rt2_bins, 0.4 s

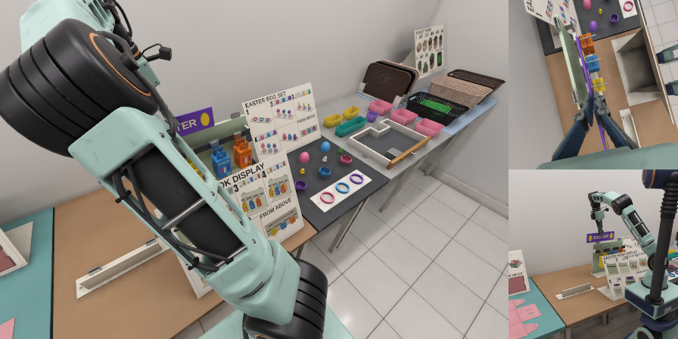R 577 -9 368, 0 -28 -96, -100 0 0, 3. Base. Camera -12 90 694, 60 -40 -70, -55 -83 0

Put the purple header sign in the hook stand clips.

0 160 61 147 129 127 129 255 128 128 128
